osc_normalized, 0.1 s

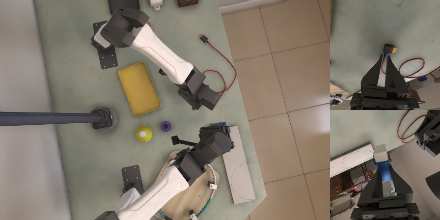R 390 -131 117, 68 29 -67, -10 95 30, 24. L 340 43 17, 16 -7 -99, 83 55 10, 14. Camera 214 -108 976, 3 10 -100, 98 -21 1

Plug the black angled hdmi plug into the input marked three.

[0.000, 0.000, 0.000, 0.000, 0.000, 0.000, 0.63, -0.001, 0.002, -0.008, 0.000, 0.000, 0.000, 0.61]
